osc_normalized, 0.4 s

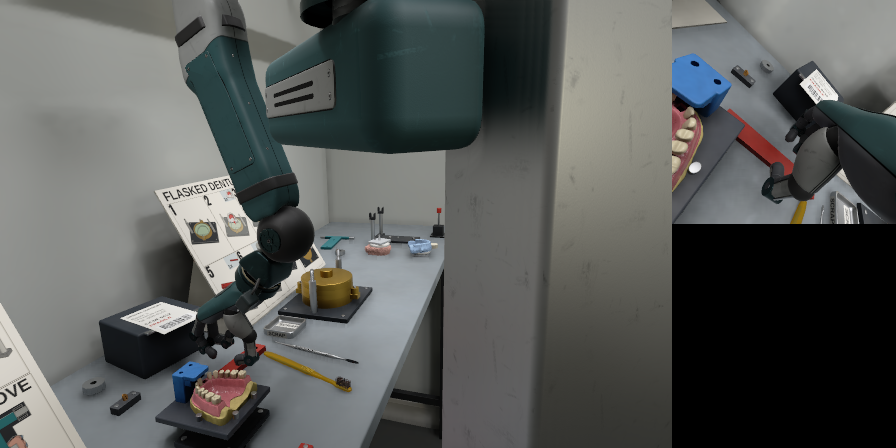R 317 247 21, 2 -1 -100, 73 68 0, 22, tips 17 21 106, 17 72 107, 6 44 74. Base. Camera -308 299 364, 91 -35 -22, -37 -93 -4

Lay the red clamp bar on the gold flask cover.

[-0.004, 0.007, -0.032, 0.000, 0.000, 0.000, 0.55, 0.000, 0.000, 0.000, 0.000, 0.000, 0.000, 0.000, 0.000, 0.000, 0.000, 0.000, 0.000]
